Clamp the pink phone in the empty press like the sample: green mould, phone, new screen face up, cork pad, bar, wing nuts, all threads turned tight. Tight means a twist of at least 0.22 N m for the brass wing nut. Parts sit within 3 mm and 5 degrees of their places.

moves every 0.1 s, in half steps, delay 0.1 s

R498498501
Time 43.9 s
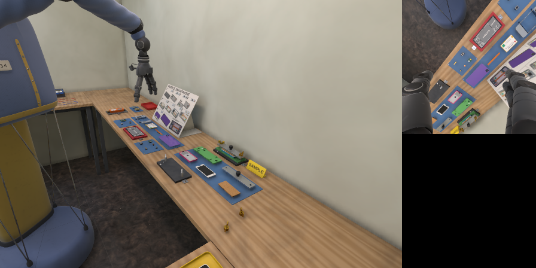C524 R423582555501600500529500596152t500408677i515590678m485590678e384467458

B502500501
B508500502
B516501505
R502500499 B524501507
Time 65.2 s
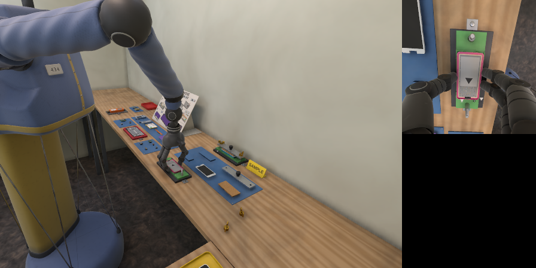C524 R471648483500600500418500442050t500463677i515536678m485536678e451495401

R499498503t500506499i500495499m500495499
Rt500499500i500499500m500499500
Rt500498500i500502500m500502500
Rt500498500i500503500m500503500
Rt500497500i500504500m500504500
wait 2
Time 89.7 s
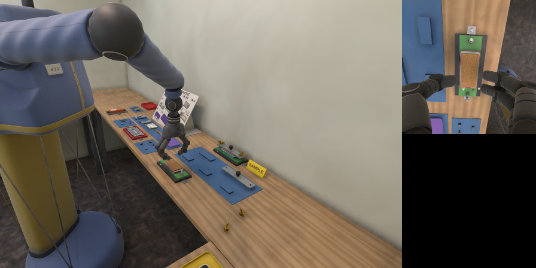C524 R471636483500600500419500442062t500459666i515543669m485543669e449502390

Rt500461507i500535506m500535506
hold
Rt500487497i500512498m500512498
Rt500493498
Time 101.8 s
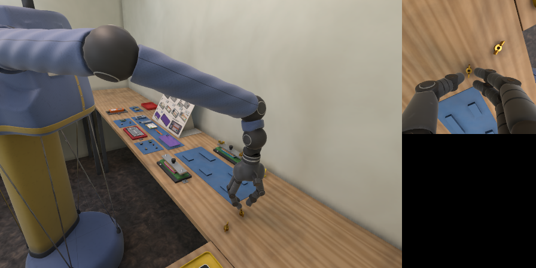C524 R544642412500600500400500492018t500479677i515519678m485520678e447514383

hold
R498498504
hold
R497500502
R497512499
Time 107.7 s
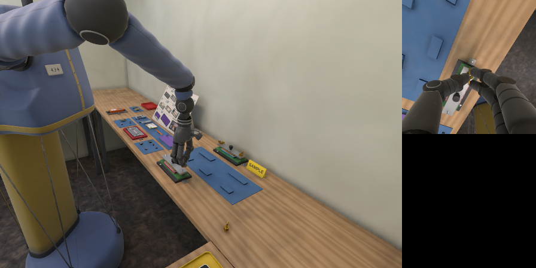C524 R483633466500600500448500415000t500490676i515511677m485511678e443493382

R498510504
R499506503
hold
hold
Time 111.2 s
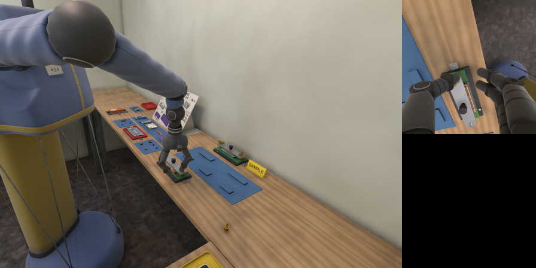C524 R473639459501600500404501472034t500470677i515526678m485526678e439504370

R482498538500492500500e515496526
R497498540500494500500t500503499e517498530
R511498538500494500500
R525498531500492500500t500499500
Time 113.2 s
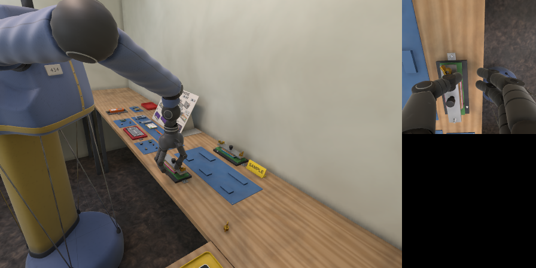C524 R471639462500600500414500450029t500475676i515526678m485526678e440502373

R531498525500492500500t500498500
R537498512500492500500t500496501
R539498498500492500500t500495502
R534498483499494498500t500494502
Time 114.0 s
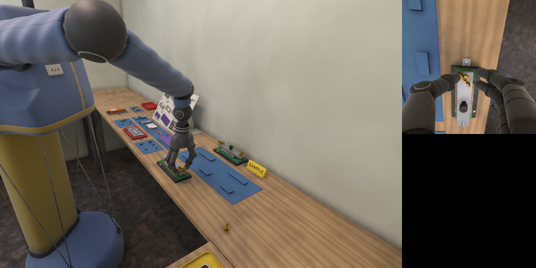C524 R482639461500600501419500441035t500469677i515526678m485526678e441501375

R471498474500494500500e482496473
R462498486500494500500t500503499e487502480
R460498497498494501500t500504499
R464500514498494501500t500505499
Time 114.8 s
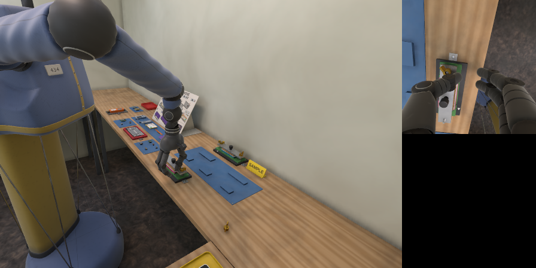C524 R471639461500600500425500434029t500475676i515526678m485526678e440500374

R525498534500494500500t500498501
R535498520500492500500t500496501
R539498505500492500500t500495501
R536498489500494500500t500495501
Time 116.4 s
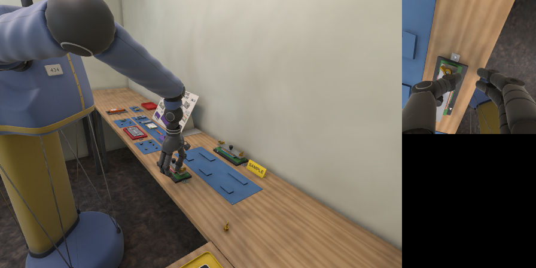C524 R473640459500600500439500420029t500475676i515526678m485526678e440499374

R517498537500492500500t500498500
R531498525500494500500t500497500
R538498514500494500500t500496501
R538498496500494500500t500495501
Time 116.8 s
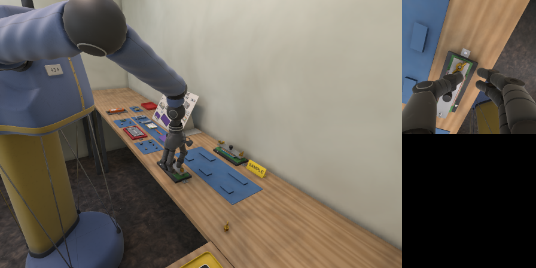C524 R477640466500600500443500418028t500476675i515526678m485526678e443499380

R537498483500494500500t500495501
R526498471500494500500t500496501
R516498466499494498500e490494480
R506498477501496497500e492494488
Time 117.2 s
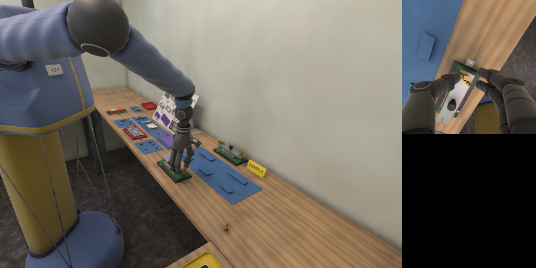C524 R483640463499600500447500415034t500470677i515526678m485526678e443499379

R501496494t500502500e497500495
R497498517t500504499
R494496535
R489496538t500503499
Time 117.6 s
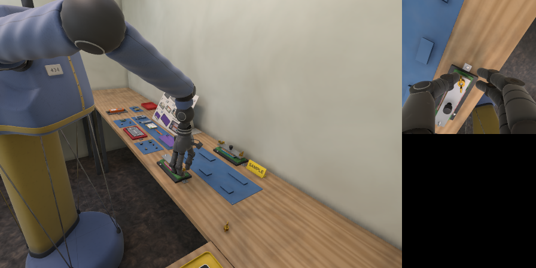C524 R484640462500600501449501414033t500470677i515526678m485526678e443498380

R487496528
R488498515
hold
hold
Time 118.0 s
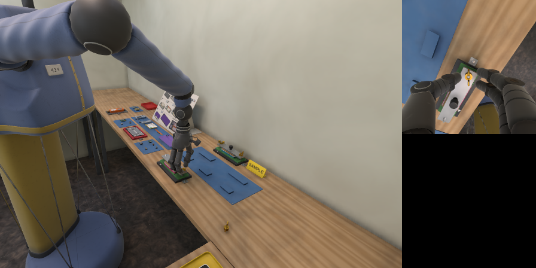C524 R482640466500600500448500414032t500472676i515526678m485526678e444499381

R499496503
hold
hold
hold
hold
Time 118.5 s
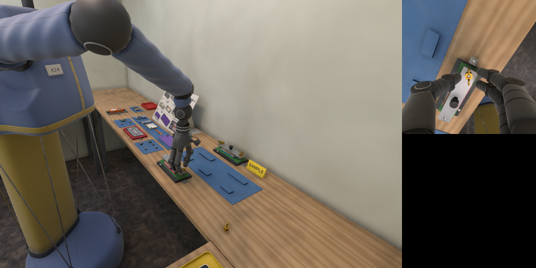C524 R482640466500600500449500414031t500472676i515526678m485526678e444498382

hold
Rt500504500i500495500m500496500
hold
Rt500504500i500494499m500496500
Rt500504500i500494499m500496500
Rt500504500i500495500m500496500
Rt500504500i500496500m500496500
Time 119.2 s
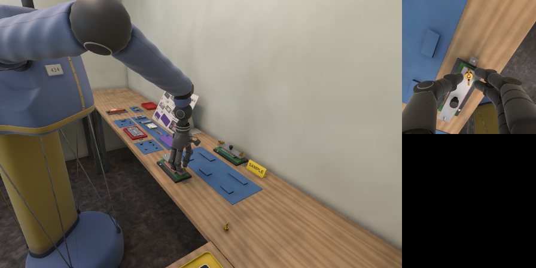C524 R482640466500600500448500414020t500478676i515519678m485521678e444498381

Rt500504500i500496500m500496500
Rt500504500i500495500m500496500
Rt500504500m500496500
Rt500504500i500496500m500496500
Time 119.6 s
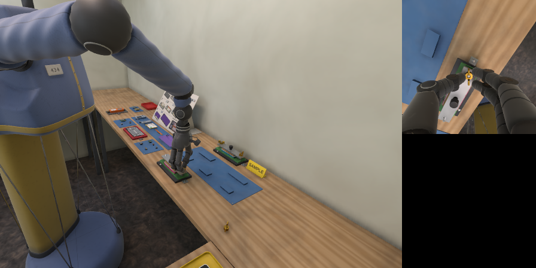C524 R482640466500600500449500414010t500483676i515514678m485516678e444498381

Rt500504500i500495500m500496500
Rt500499500m500496500
Ri500499500m500496500
Rt500505498i500497498m500498499
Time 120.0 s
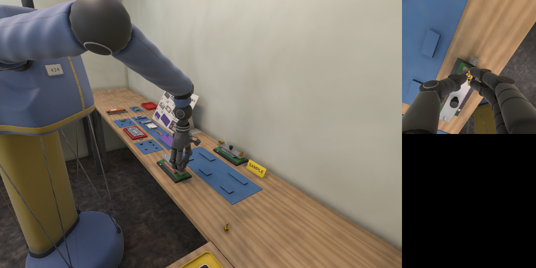C524 R482639466500600500448500414005t500483677i515510678m485512678e444498381

Rt500508497i500496498m500498498
Rm500497498
R499498503498520501500t500505498i500495498m500496498
R498498504498558501500t500505498i500494498m500495498
R498498504500586500500t500506498m500494498e497528485
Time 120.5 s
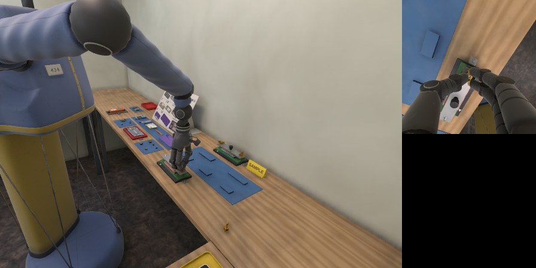C524 R482639466500600500440500420000t500488675i515509677m485513678e444500381

R498498504500594500500m500491497
R498498504498596501500t500507497m500490496
R499498503497596499500t500509497m500488496
R499500503497596499500t500510496m500486495e499532491
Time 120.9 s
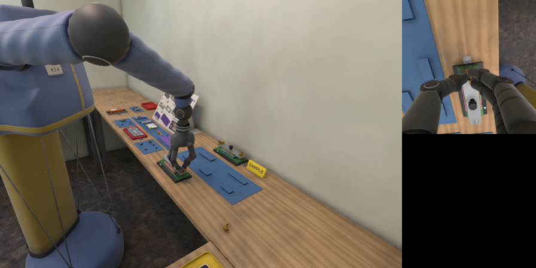C524 R482639466500600500403500476001t500487676i515506676m485516679e443507378

R499500503498596501500m500484494
R498500501500588500500t500512494m500481492
R498500501499574498500e497524492
R497500499499556498500t500514494m500479491
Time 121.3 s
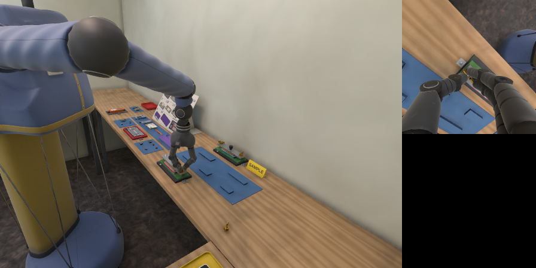C524 R482639467500600500408500539003t500486676i515505676m485518679e443512376

R497500499500540500500
R497500499500526500500t500516493i500497499m500478491
hold
Rt500517492i500496498m500476490
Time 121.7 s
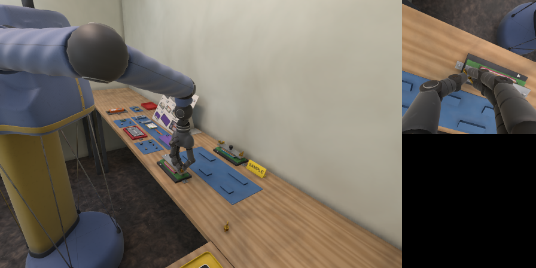C524 R483639467500600500421500561003t500486676i515505676m485518679e443513376

hold
Rt500519491i500495498m500475489
Rt500510496i500498499m500487495
Rt500499500i500500501m500500501
Rt500498500i500502500m500501500
Rt500497500i500503500m500502500
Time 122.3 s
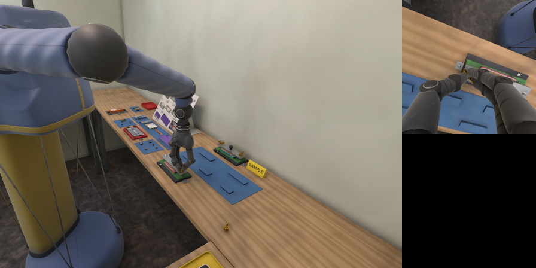C524 R483639467500600500421500562006t500484676i515506677m485520680e443513375

Rt500497500i500505500m500503499
Rt500495500i500510501m500504499
Rt500495500i500510501m500502498
Ri500508501m500499499
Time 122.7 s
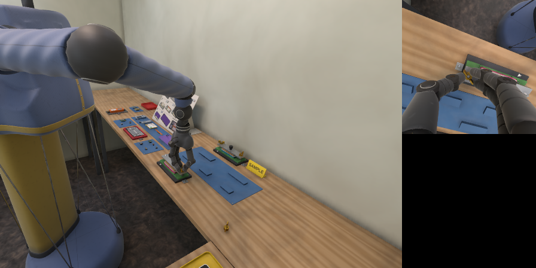C524 R482639466500600500421500562018t500479676i515515677m485524679e443513375

Rt500499500i500505501m500497499
Rt500501500
Rm500498500
hold
Ri500501500m500498500
hold
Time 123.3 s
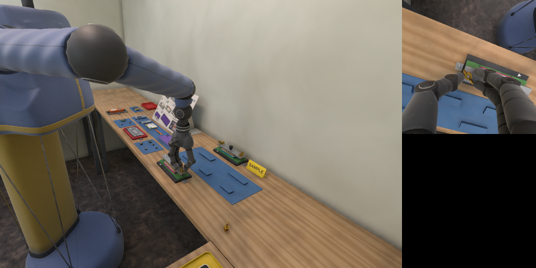C524 R482639466500600500421500562019t500479676i515520678m485521678e443513375

hold
R498476501m500498499
R504454495
R520448468500496500500
R535460441500492500500e479470471
R548476421500492500500m500500501
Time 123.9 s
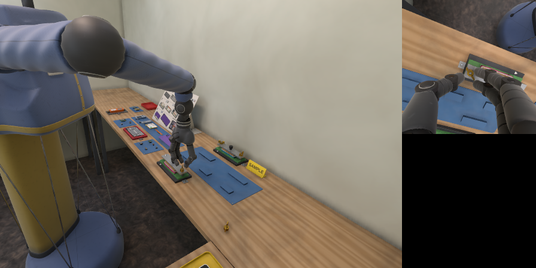C524 R485632462500600500420500560019t500479676i515520678m485520678e439507371

R553490413500490500500
R555498409500490500500
R555498409499490498500
R555496412499488498500
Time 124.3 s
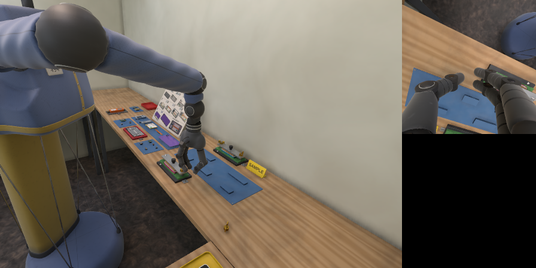C524 R497630443500600501416499554019t500479676i515520678m485520679e434506363

R553496413499488498500e486494483
R553496413499490498500e488492486
R555496412499490498500
R555496409499490498500
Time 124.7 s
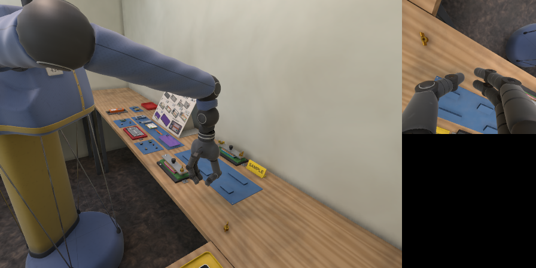C524 R509630424500600501412499547019t500479676i515520678m485520679e431504359

R553498410499490498500
R555500412499490498500
R552506416499490498500
R542528429499490498500
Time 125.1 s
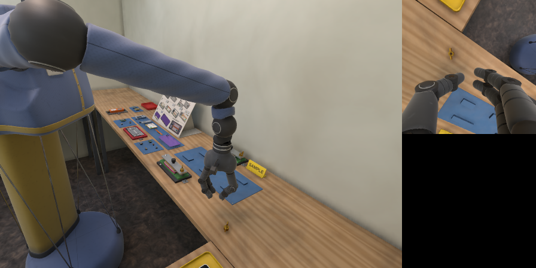C524 R521631405499600501408499540019t500479676i515520678m485520679e431505359

R533546448498492497500
R519548471
R507536488e512522514
R499524498e509516511
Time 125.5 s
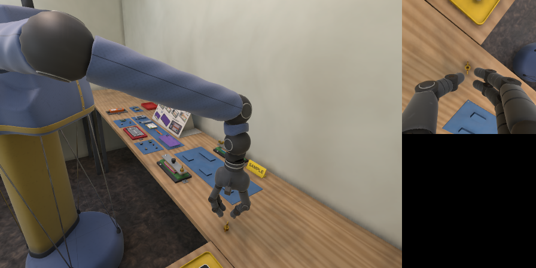C524 R527640395500600501407499536019t500479676i515520678m485520679e433510361

R497512502
hold
hold
hold
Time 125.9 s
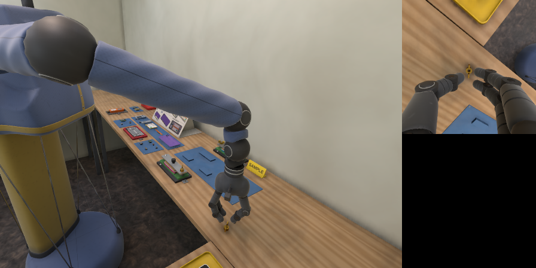C524 R527643394500600500407500536019t500479676i515520678m485520679e433511361

hold
R497512502500498500500
R498526501
R498530501
R498524501
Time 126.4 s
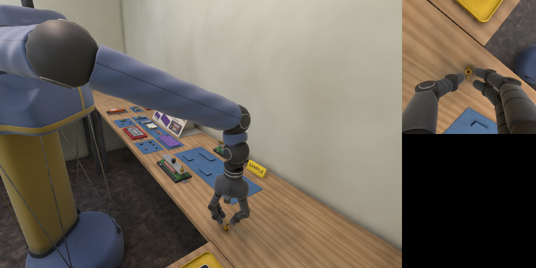C524 R527647394500600500406500535019t500479676i515520678m485520679e434514361

R497518502
R497510502
hold
R499498503
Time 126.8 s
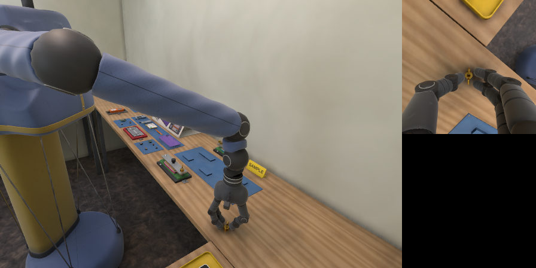C524 R527651394500600500407500535019t500479676i515520678m485520679e434516362

hold
hold
R497496499t500504500i500496500m500494499
Ri500495500
Rt500504500m500494500
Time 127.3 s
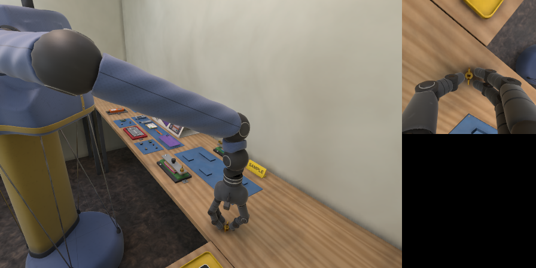C524 R527651394500600500407500536014t500481676i515518678m485517678e434516361

Rt500504500i500495500m500495500
Rt500504500i500495500m500495500
Rt500504500i500495500m500495500
R497498502t500504500i500495500m500495500
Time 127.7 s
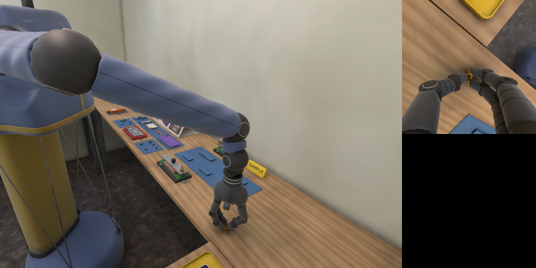C524 R527651394500600500407500535004t500485676i515512678m485511678e434516361

Rt500505500i500495500m500499500
Rt500501500i500499500m500499500
Rt500505497i500496497m500494497
Rt500511495i500491496m500489496
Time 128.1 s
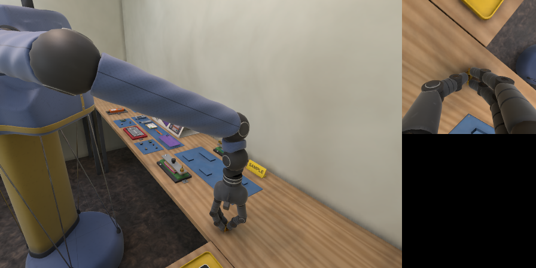C524 R527651394500600500407500536001t500487677i515511679m485510679e434516361

R499496503t500514493i500489495m500488494
R497486502m500489495
R497474502t500514494m500489495
R498452501
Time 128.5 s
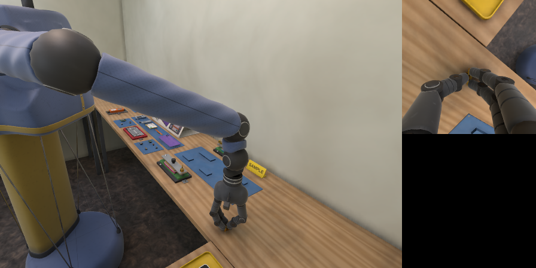C524 R527649394500600500407500536000t500488676i515509678m485508678e433515361

R496434505
R489416517
R480412532
R463436560499498503500e497462502
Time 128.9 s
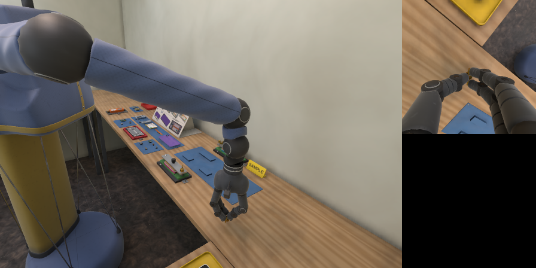C524 R526635396501600500406501535000t500488676i515509678m485508678e431506358

R447470583
R443492595
R441498596
R441498596
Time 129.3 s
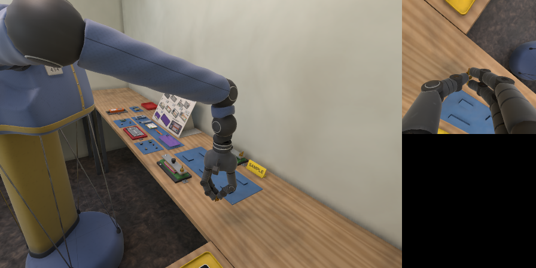C524 R515629412500600500406500535000t500488676i515509678m485508678e430503358

R438498595e513504516
R438498595e515502519
R438498595e517504522
R440498594e518506524
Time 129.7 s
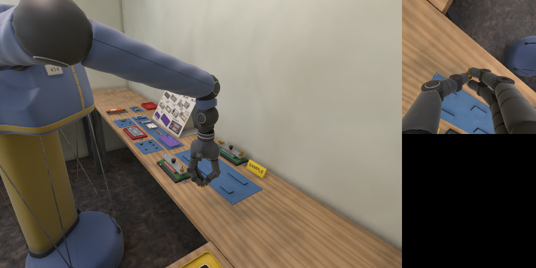C524 R504629430500600500406501535000t500488676i515509678m485508678e432502361

R440498594
R441498596
R440498594
R440498594499498503500
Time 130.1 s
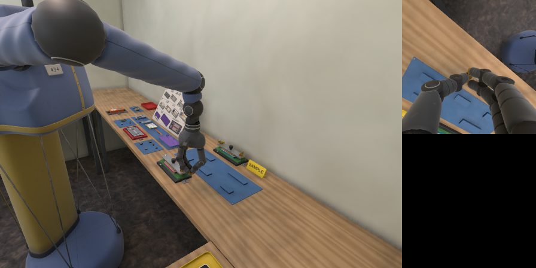C524 R490629451501600500406501535000t500488676i515509678m485508678e437504368

R440498594e530504545
R441498596e530504550
R440498594e530506552
R438498595
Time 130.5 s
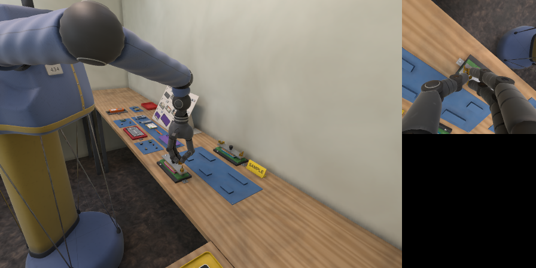C524 R477629471500600500406500534000t500488676i515509678m485508678e444504380

R441496596e532488570
R440498594e531470580
R442500590500498500500e529480577
R454512573e524508558
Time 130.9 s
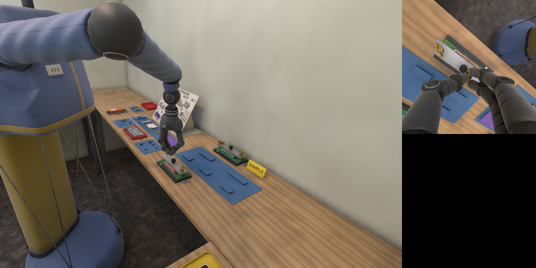C524 R466629488500600500406500534000t500488676i515509678m485508678e449501392

R466522554
R483522528
R492516510
R497512502
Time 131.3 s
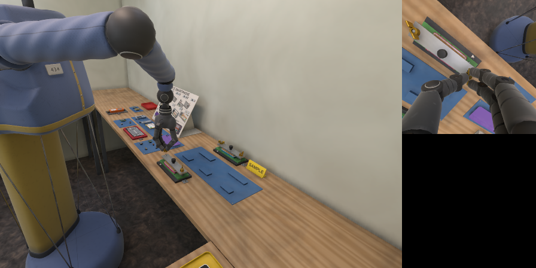C524 R459634500500600500406500533000t500488676i515509678m485508678e453504403

R497508502
R498504504
hold
hold
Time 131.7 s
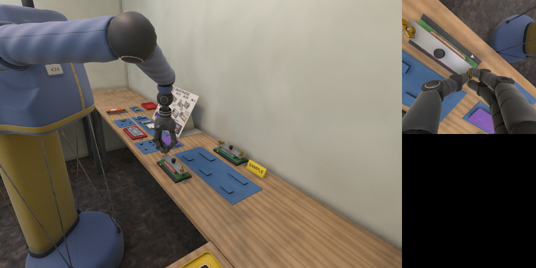C524 R459636500500600500406500533000t500488676i515509678m485508678e454505403

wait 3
R498498501
hold
hold
R498498501
hold
hold
R501502502
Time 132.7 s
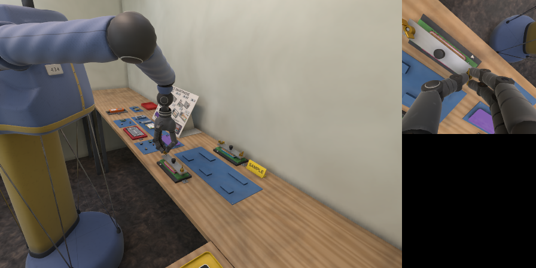C524 R459636499500600500406500533000t500488676i515509678m485508678e453505403

R502506503
R502508503
R499508503
R498508501
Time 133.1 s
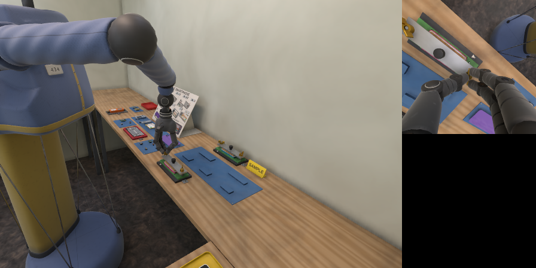C524 R459637500500600500406500533000t500488676i515509678m485508678e454506403

R498508501500502500500
R499508503500512500500
R499508503499526498500
R499506503499552498500e500520493
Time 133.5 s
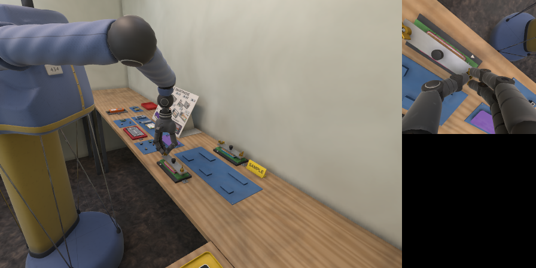C524 R459638500500600500409500541000t500491675i515510678m485510678e454508403

R499506503500578500500t500510496i500488495m500486494
R499506503498594501500e500532488
R499506503498592501500
R499506503498560501500
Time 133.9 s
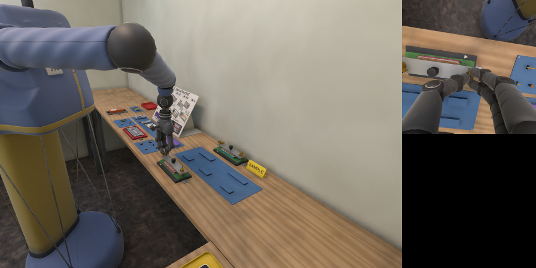C524 R459638500500600500448500586000t500491675i515510678m485509678e454513401

R499506503500524500500
R499506503500506500500
hold
hold
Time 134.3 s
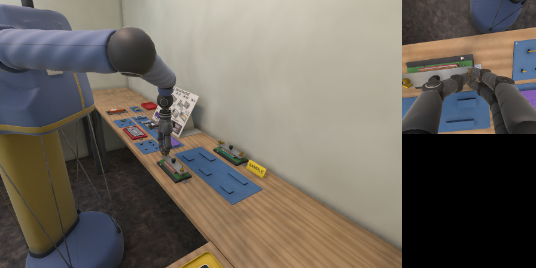C524 R459638500500600500458500591000t500490675i515510678m485509678e454514401

R499502503t500507497i500491497m500489496
R499500503t500502499i500497499m500496499
Rt500499500i500501500m500501500
Rt500498500i500502500m500502500
Rt500497500i500503500m500503500
Rt500496500i500504499m500504499
R489502502t500486501i500512500m500513500
